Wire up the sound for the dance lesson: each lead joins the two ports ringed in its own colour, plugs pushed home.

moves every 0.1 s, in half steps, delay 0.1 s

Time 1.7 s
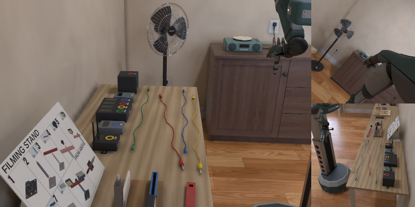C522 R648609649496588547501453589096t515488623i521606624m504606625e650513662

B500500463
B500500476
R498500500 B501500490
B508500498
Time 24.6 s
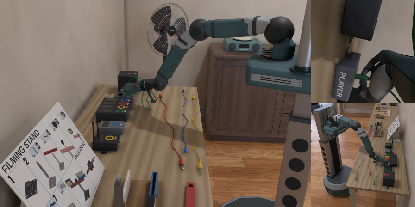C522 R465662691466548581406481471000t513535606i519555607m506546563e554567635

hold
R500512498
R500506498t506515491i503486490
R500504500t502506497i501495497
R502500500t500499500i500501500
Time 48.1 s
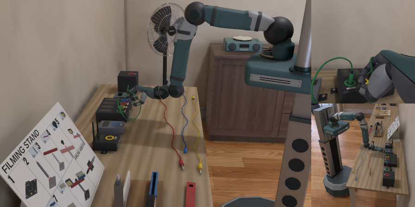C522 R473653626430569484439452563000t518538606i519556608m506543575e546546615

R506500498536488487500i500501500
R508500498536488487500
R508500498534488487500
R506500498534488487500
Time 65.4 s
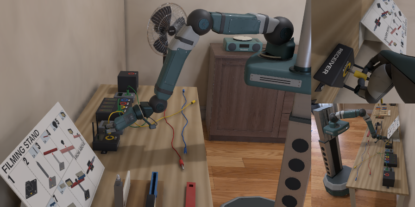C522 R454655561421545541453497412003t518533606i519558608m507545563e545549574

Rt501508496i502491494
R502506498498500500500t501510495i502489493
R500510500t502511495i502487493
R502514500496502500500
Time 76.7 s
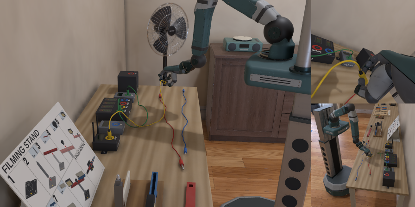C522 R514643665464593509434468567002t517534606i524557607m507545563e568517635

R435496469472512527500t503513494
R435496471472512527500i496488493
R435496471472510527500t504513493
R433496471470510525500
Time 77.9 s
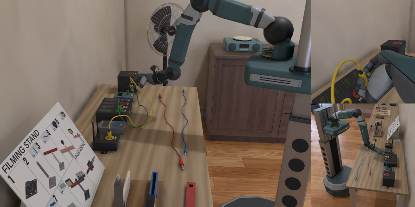C522 R471643648421556473465495593002t518534606i519558608m507545563e553534625

R452520497490502506500
R474512498
R492504500500500502500t502512494i501488494
Rt502508496i501492496m500500499
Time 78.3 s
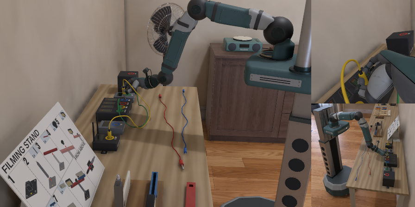C522 R463646647419550470466500594002t518534606i519558608m507545563e550542623

Rt502506497i501494497
hold
hold
hold
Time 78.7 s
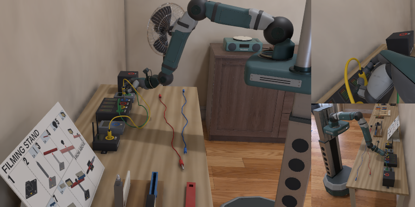C522 R463646647418550471466500594003t519533606i518558608m507545562e550542623

hold
R498502490500498500500
R494504480
R491508470498496502500
R489512466498494502500
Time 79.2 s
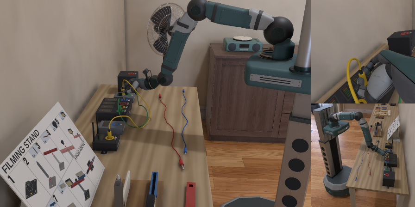C522 R462647644419549469465500594003t519533606i518558608m507545562e550542622

R489516464500494502500
R491518468500494504500
R496516480
R498516490
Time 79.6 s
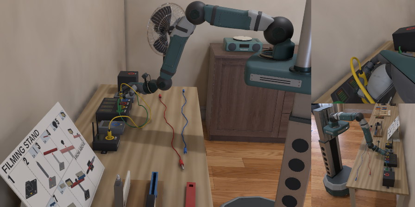C522 R460650637419548466461499592003t519533606i518558608m507545562e548546619

R500516496
R500514498
R500508498
R502506496t499506497m500500501
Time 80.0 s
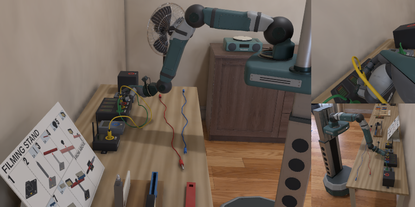C522 R460653637419547466461499592003t519533606i518558608m507545562e547549619

R504506494
R502508494
hold
R500502500500500500500
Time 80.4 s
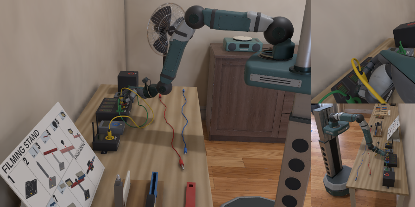C522 R460654636419547465461500592003t517534606i518558608m507545563e547550618

hold
hold
hold
R502502498t502510496i502490495
R502504496t502512494i502488493
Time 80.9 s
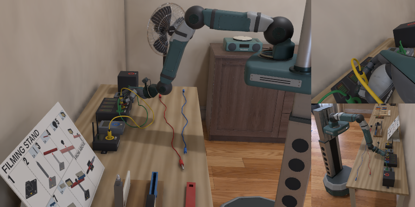C522 R460654636419547465461499592003t517534606i518558608m507545563e547551618

R502506496t503513493i503487492
R500510498t503516491i504485490
R500514498t503518490i504483488
R502520498t503520489i505481487
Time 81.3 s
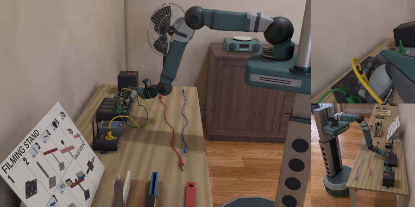C522 R460655635419547465460499592002t518534606i518558608m507545563e547551618

R504524498t503522488i505479485
R502524500t504524486i506477483
R504528498t503523486
R504534498i506477482
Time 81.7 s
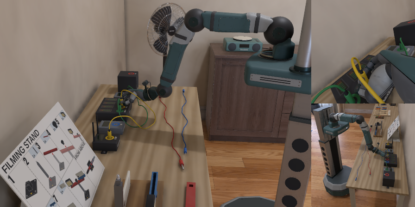C522 R460657635419547465460499592001t519535605i518558608m507545563e546554618

R506540498498500496500t502523485i506477483
R506542498
R506538498t500522488i505477484
hold
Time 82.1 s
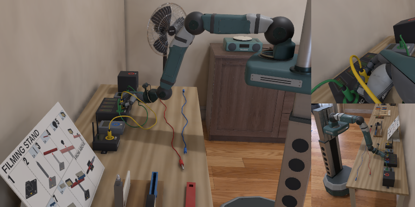C522 R460661635419547465460499592000t521536603i518558607m507545563e546557618

hold
hold
hold
R504514498
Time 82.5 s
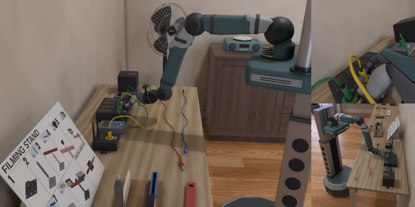C522 R460661635419547465460498592000t522536604i519558608m507545563e546558618

R502508498t499517491i503481488
R502504498t500506497i501493496
R502502498t500499500i500501500
R500502498t500497500i499503500
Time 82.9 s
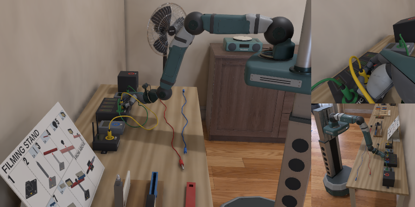C522 R460661635419548465460499592002t521535604i519559608m507545563e546557618

R502500498t500495500i500504500
R510494504t498492502i499507499m500499505
R522484510500502500500t497494502i499507499m500499506
R536464513500504500500t497497501i499504499m500500506
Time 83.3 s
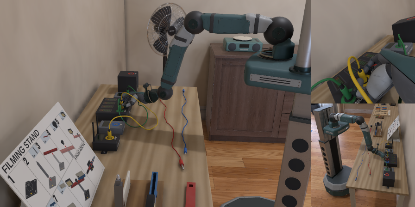C522 R462660635419548465461500592011t521529605i518565608m507544566e546556618

R546448513500504500500i499500500m500500506
R552428509502504498500t499500500m500500505
R554418499502502496500t499498500i500501500
R560422473504496494500i500502500
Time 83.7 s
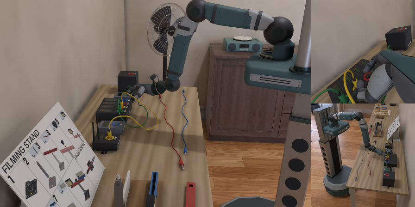C522 R471648638419549468463500593013t518527606i517567607m507544573e549544620

R563440443506490492500
R561464419506484490500m500500501
R556484407506482490500
R552496399506480490500
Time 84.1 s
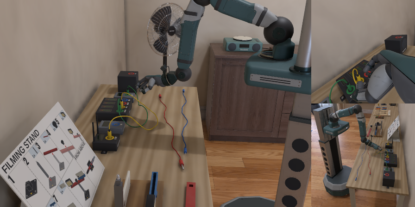C522 R484638626424555464457499590016t518525606i517569607m507544574e553526616

R550500397506478492500
R550502397506476492500
R550500397506476492500
R550502397508474490500
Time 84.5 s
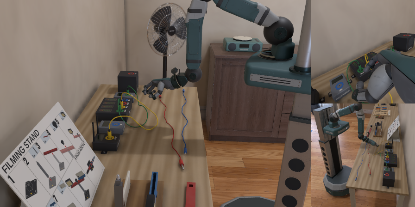C522 R495638605434561456443498582016t518525606i517569607m507544574e553522607

R550502397508472490500
R548502395508472492500
R550502397506472492500
R550502397506470492500
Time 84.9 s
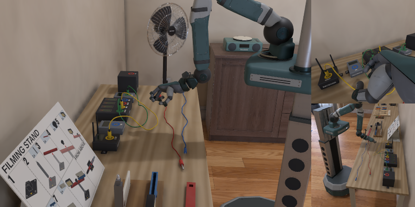C522 R506639585447568448428498570016t518525606i517569607m507544574e553518595

R550502397508468492500
R550504397508468494500
R550512397508468494500
R548526401508468494500
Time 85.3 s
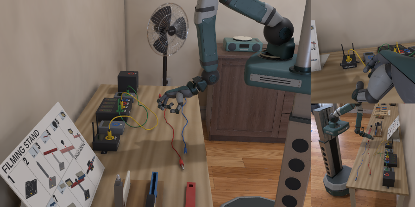C522 R516640564463573443415498553016t518525606i517569607m507544574e555516582

R546544407510468494500
R541564419508472494500
R533580429508476496500
R527588445508478496500
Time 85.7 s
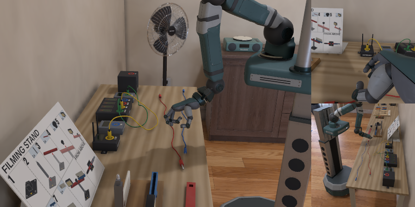C522 R525650547478578441406499534016t518525606i517569607m507544574e555522569

R521586458508482496500
R515574468506488496500
R512558478502492498500
R508532488
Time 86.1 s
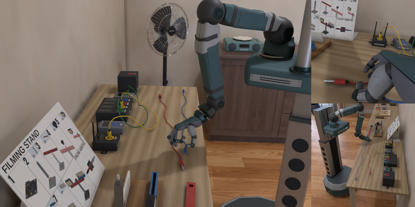C522 R529667539487581443403500523016t518525606i517569607m507544574e552538559

hold
R500500500
hold
R500500498
R498502486500496500500
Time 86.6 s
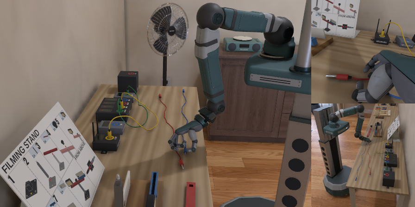C522 R530670538487581443402500522016t518525606i517569607m507544574e552542558

R495504470500494500500
R493508458500490500500
R493512454500490500500
R493516458500492500500
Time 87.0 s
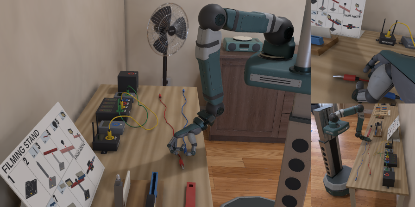C522 R529671531490581443402500517016t518525606i517569607m507544574e553542555

R495520466500494500500
R498522480500496500500
R500518492
R500510500
